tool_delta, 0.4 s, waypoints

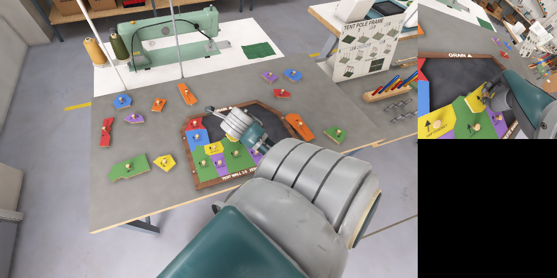R 117 615 397, -1 100 0, 52 0 86, 3, tips 14 39 124, 24 58 125, 6 56 125, -11 43 56, -22 42 51. Base. Head -44 59. Camera 697, 0 86 51, 100 0 0

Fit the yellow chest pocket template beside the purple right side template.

R457535518499499527497t501509497i498493497m500497499r500500500l500500500 B500500500
